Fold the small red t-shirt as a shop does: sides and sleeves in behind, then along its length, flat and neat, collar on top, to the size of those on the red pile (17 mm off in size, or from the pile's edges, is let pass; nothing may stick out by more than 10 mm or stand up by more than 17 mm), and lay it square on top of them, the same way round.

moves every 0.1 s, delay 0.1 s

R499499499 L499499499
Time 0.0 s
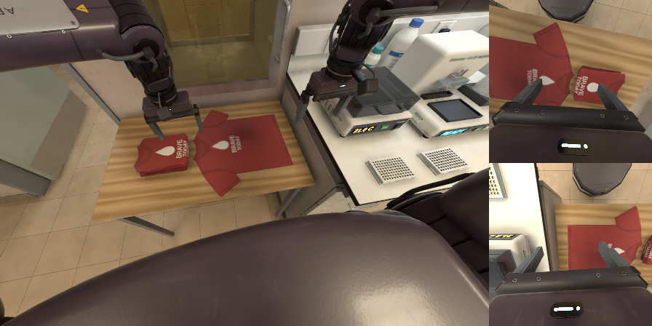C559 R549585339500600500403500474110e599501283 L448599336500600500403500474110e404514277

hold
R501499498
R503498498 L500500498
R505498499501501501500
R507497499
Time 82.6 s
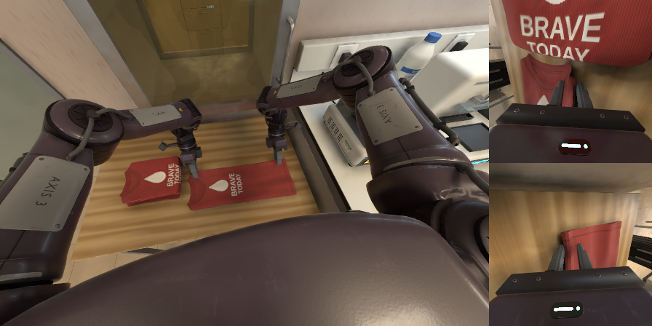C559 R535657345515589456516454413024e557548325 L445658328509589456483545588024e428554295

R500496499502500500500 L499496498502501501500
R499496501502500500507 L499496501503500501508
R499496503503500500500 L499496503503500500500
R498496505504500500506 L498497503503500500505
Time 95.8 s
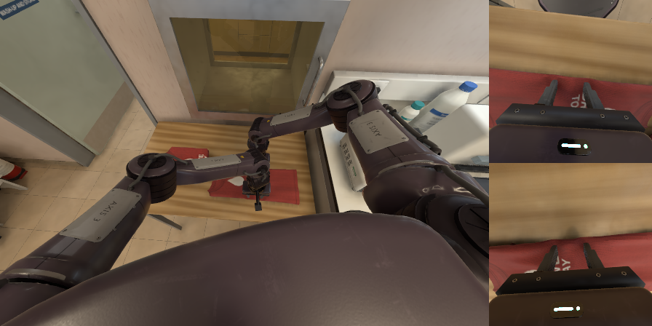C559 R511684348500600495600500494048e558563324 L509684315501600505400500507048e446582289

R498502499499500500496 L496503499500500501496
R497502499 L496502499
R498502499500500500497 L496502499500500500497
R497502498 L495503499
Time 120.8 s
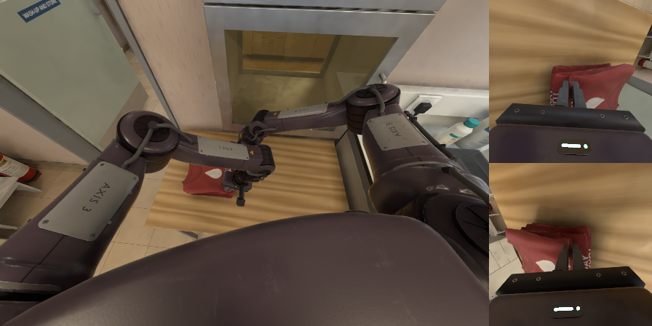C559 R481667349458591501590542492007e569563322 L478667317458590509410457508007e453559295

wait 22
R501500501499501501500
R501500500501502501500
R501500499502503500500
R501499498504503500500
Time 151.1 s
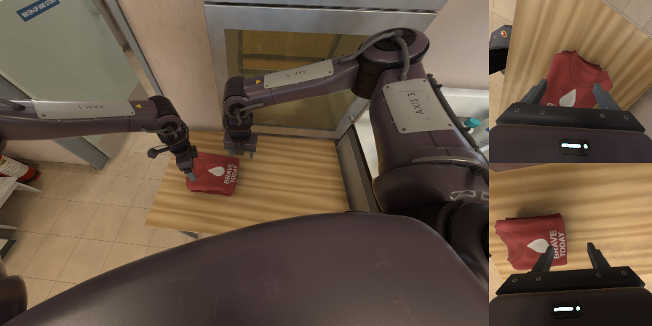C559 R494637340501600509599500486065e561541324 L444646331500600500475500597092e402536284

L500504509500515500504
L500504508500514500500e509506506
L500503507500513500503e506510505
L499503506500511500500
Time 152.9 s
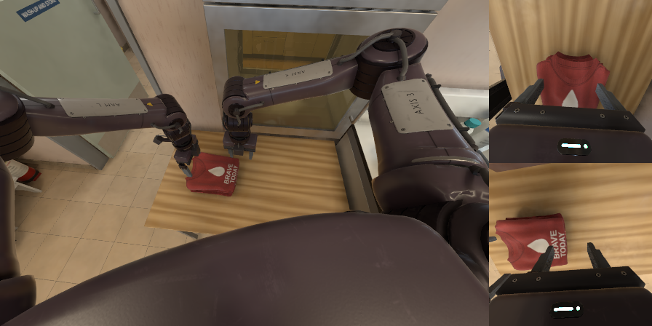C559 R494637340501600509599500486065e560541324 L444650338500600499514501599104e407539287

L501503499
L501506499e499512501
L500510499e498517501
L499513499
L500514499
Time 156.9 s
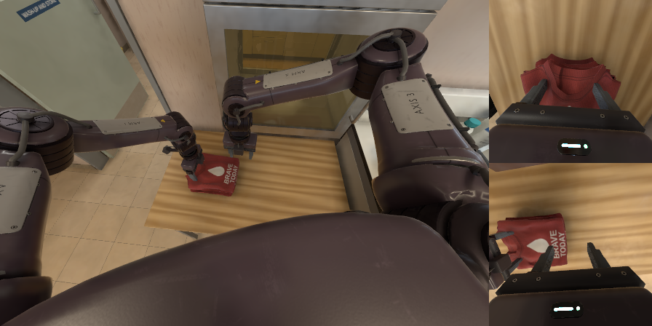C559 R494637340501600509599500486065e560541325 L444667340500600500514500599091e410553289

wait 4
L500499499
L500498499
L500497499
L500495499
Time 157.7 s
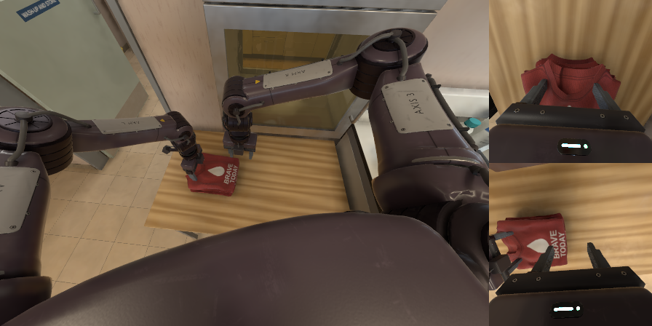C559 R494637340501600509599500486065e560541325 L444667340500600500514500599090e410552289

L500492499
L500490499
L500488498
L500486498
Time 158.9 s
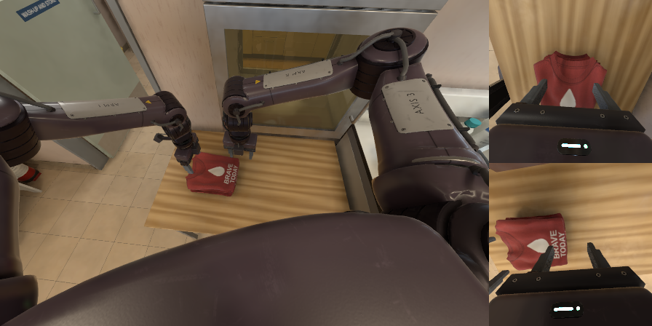C559 R494637340501600509599500486065e560541324 L444648340500600500514500599090e406542286

hold
hold
L500499499
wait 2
L500499497500498500500
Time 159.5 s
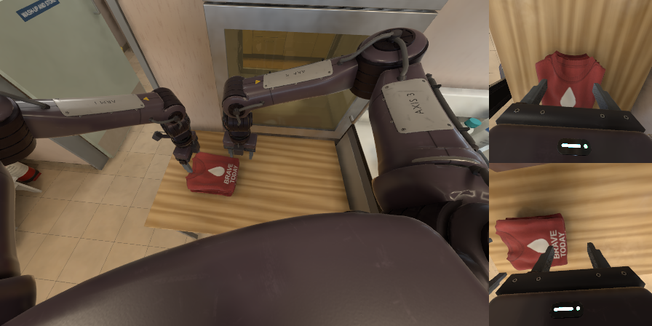C559 R494637340501600509599500486065e560541324 L444647340500600500514500599090e406541286

L500499496500496500496
L500499494500494500500
L500499493500492500493e498500499
L500499491500489500500e496501498
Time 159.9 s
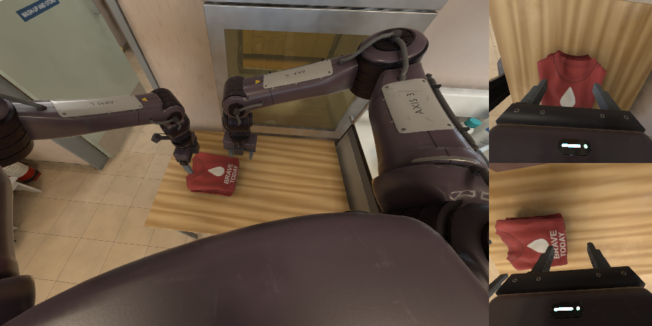C559 R494637340501600509599500486065e560541324 L444647338500600500506500600083e404541285

L499498490500487500495e495502497
L499499489500485500500e495502497
L499499489500484500496
L500499488500483500500
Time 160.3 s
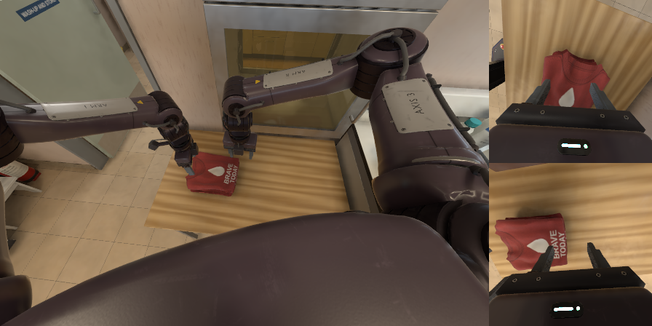C559 R494637340501600508599500486065e560541324 L444646334500600500487500599074e402541284

L500500488500483500495
L499500488500484500500
L499501488500484500496
L500501488500484500500
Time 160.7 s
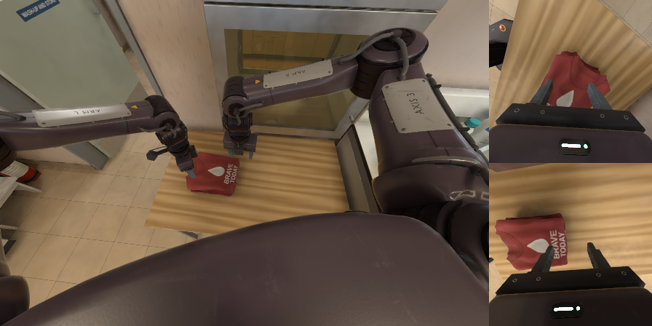C559 R494637340501600509599500486065e560541324 L443647329500600500459500591065e397543281

L500502488500483500495
L500503488500483500500
L499504488500484500496
L500504488500484500500
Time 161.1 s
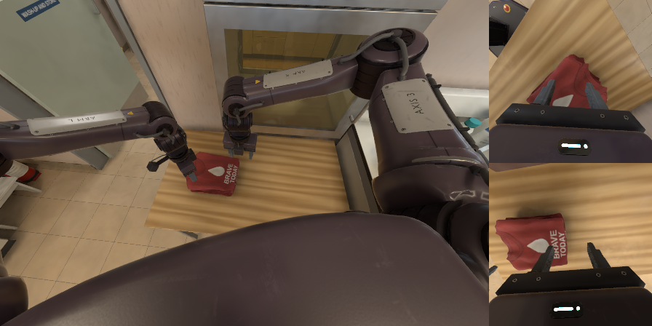C559 R494637340501600509599500486065e560541325 L443648325500600500439500580056e395545279

L500505488500483500495
L500506488500484500500e497505497
L499506488500484500496e496504498
L499507488500484500500
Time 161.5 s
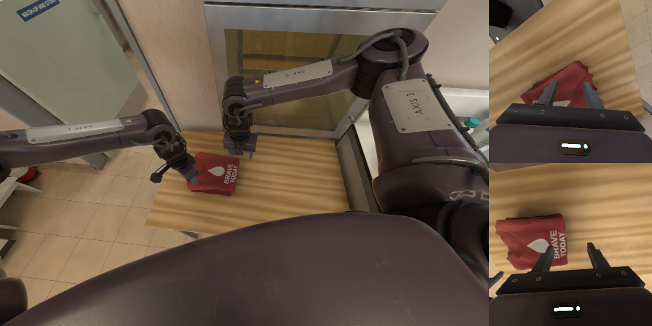C559 R494637340501600509599500486065e560541325 L443650320500600500422500562047e392548277

L500508488500483500495
L500508488500483500500
L499508488500484500497
L499508489500485500500
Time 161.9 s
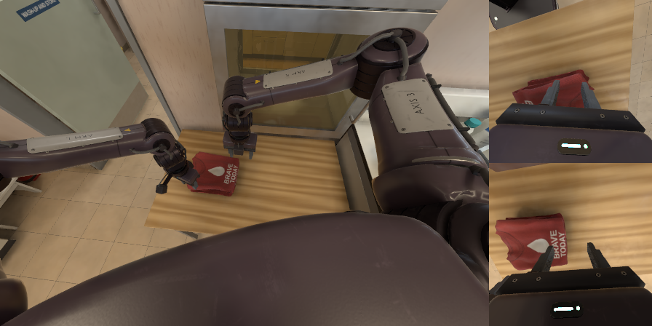C559 R494637340501600509599500486065e560541325 L442654315500600500408500540039e390551275

L500508490500487500497
L500506492500489500500
L500505493500490500500
L500504494500493500500
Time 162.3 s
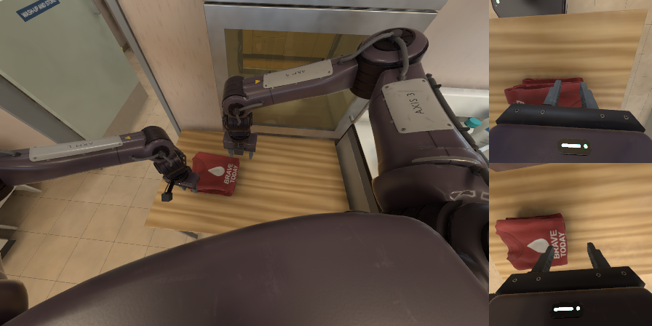C559 R494637340501600509599500486065e560541325 L442657311500600500402500522036e388555273

L500504496500495500500
L501509498
L501515500e505507504
L501515502e506506505
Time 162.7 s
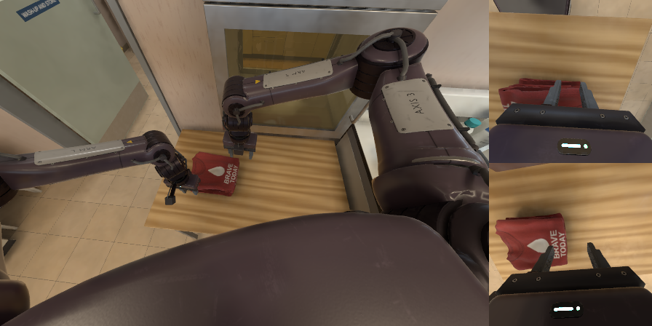C559 R494637340501600509599500486065e560541325 L442661310500600500401500515036e388557273

L501512503e506505505
L501508503
L501503502
L501500502
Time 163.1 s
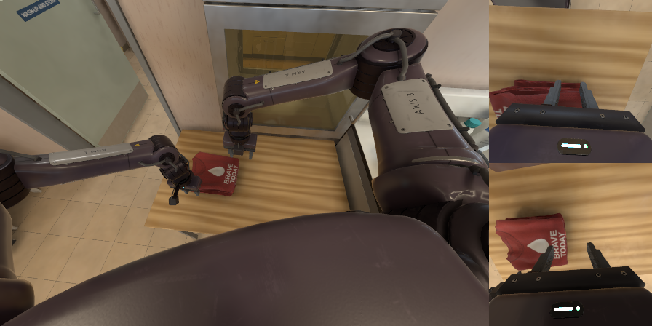C559 R494637340501600509599500486065e560541325 L442666312500600500401500515036e390559274

L501501503
L501501503
L501501503
L501501502
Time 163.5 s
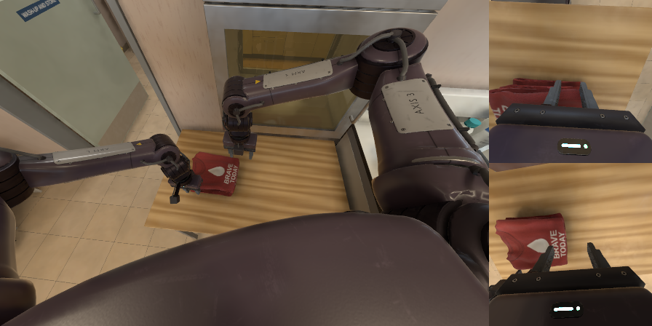C559 R494637340501600509599500486065e560541325 L442667313500600500401500515036e391560275

L501501502
L501501502501500500497
L501501503501500500496
L501501503500500500509
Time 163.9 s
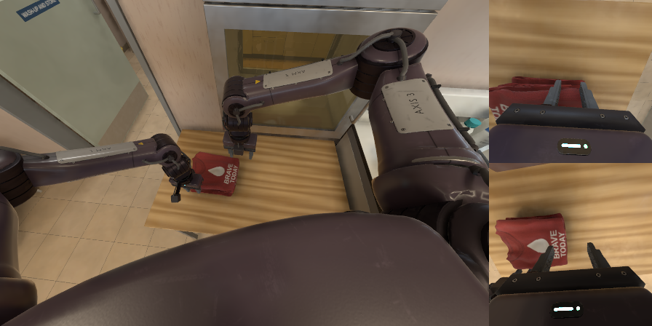C559 R494637340501600509599500486065e560541325 L443668315500600501401500515036e392560276

L501501502
L501502502
L501502503
L501501503
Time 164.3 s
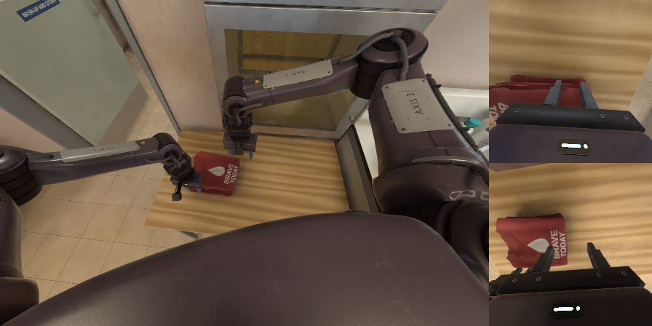C559 R494637340501600509599500486065e560541325 L443668316500600500401500515035e393561277

L501501503
L501500502
L501500502
hold
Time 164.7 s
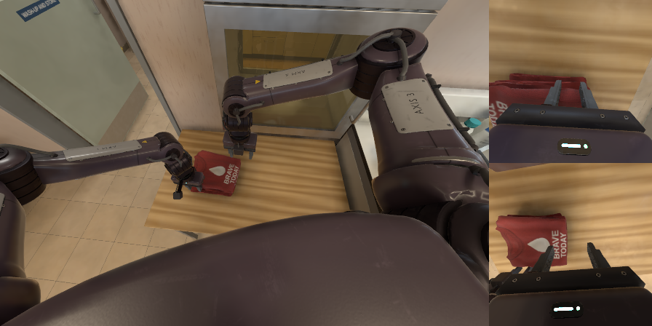C559 R494637340501600509599500486065e560541325 L443669318500600500401500515035e394561277

L500499500
hold
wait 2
R497499500
R493499501501500500497
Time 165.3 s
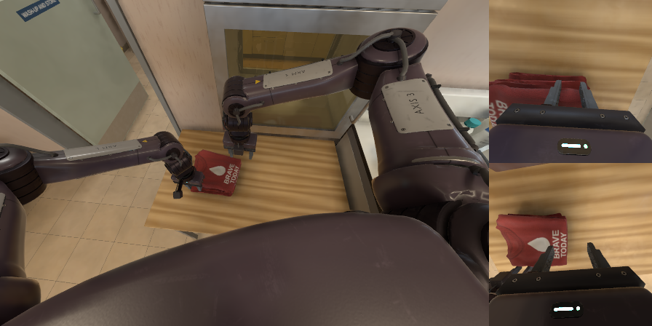C559 R494637340501600509599500486065e560541325 L443669318500600500401500515035e394561277

R489500501501500501500
R486500501501500501500
R483500503502501502497
R480500504503501502493
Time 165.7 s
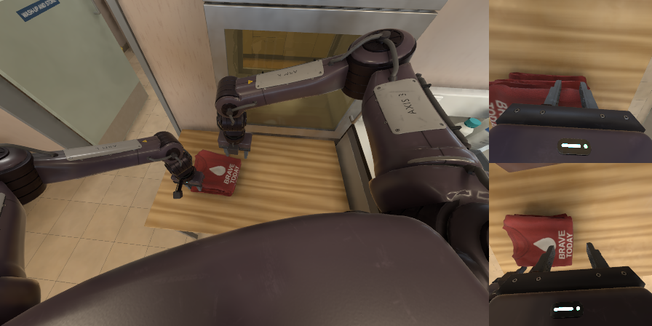C559 R488637341500600510599501486059e557541325 L443669318500600500401500515035e394561277

R478501506503500502500
R476502507503500502496
R476502508503500502500
R477502508503500502496
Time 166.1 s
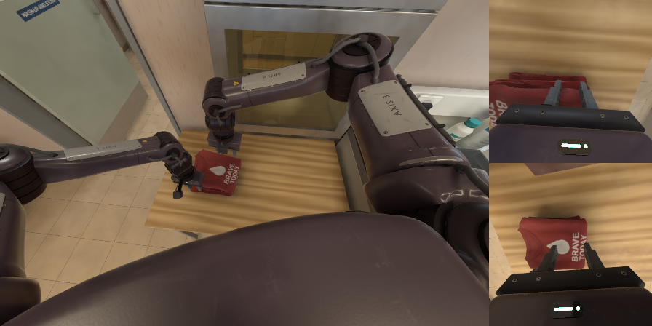C559 R477638345497599515599505485051e547543325 L443669318500600500401500515035e394561277

R478502508503500502500
R479503509503500502496
R480503510503500503500
R480504511503501503496
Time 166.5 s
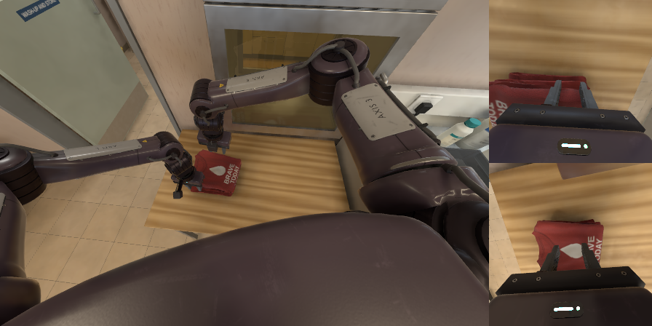C559 R467640349494598519599509485043e539545325 L443669318500600500401500515035e394561277

R480506513503501502500
R479507515502500502496
R481508517
R483510517501500501500
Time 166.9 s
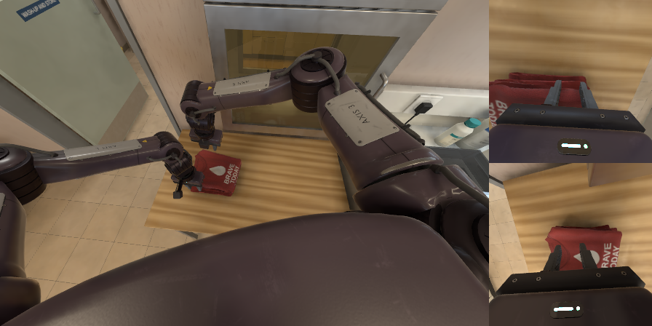C559 R459643355492597521598511485035e533547323 L443669318500600500401500515035e394561277

R486511517
R490511517
R494513517
R498515517501500500497
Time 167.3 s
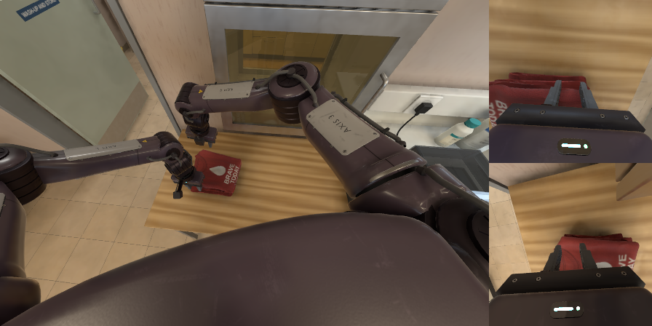C559 R453648363492597522598512485035e523552320 L443669318500600500401500515035e394561277

R500518517
R501519516
R501519510500500501500
R501518504
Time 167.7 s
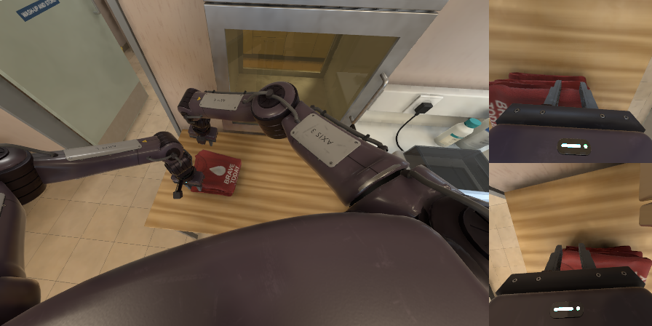C559 R452657371492597522598512485032e515559316 L443669318500600500401500515035e394561277

R502516500
R502513498
R502510497
R502507497
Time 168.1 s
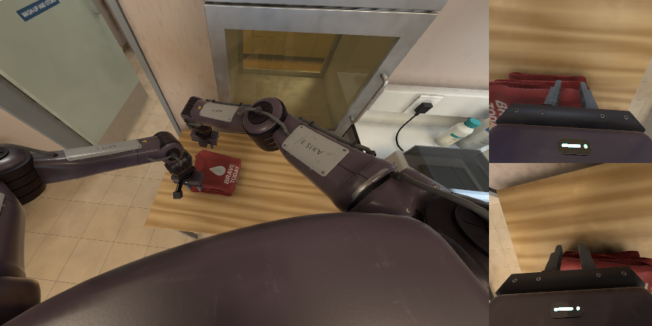C559 R452664372491597522598512485032e511565312 L443669318500600500401500515035e394561277

R502504496
R502502495
R502500495
R503500495
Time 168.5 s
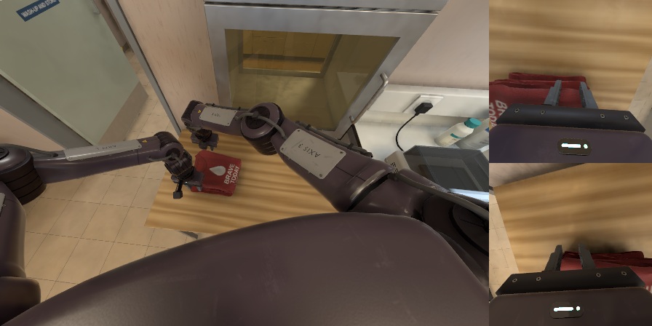C559 R452666371491597522598512485032e510567310 L443669318500600500401500515035e394561277

R502500495
R502500494
R501500494
R502500495
